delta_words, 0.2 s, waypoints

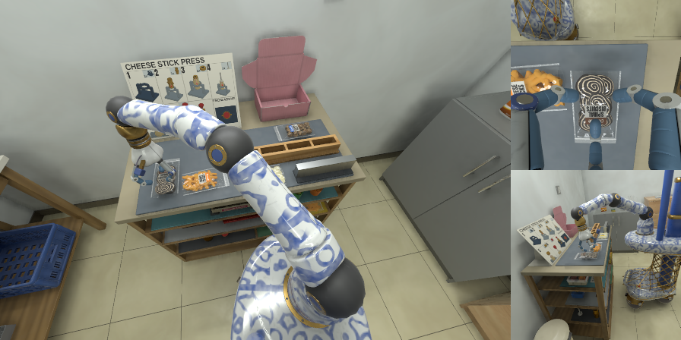R -327 574 370, 4 98 -19, -94 10 32, 53, tips 0 -35 136, 30 17 135, -30 17 136. Base. Camera 1438, 0 82 58, 100 0 0

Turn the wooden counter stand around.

R right 4 up 10 away 1 cw 1 open 3t500498502i502502503m498502503 B500500500
